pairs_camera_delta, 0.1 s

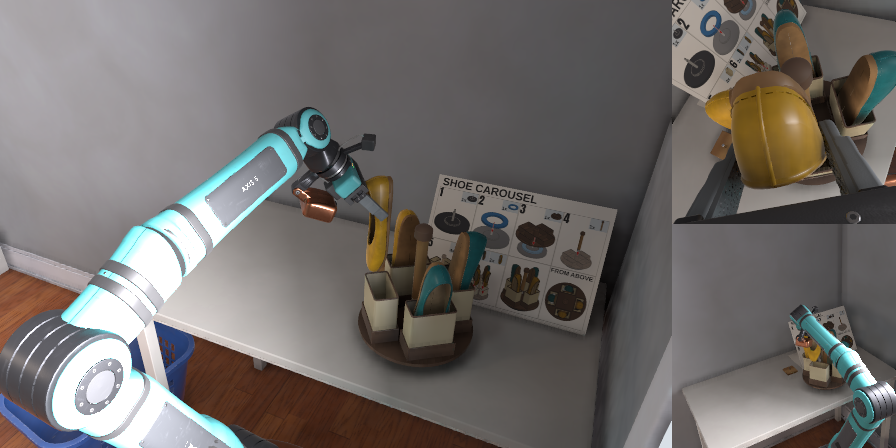R 83 -38 1139, 65 56 52, 17 56 -81, 57. Camera 925, 0 -85 -53

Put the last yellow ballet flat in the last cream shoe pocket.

position x=+8 y=+21 z=-11 rotation rx=-1.4 ry=+1.1 rz=-2.1 grip=-13
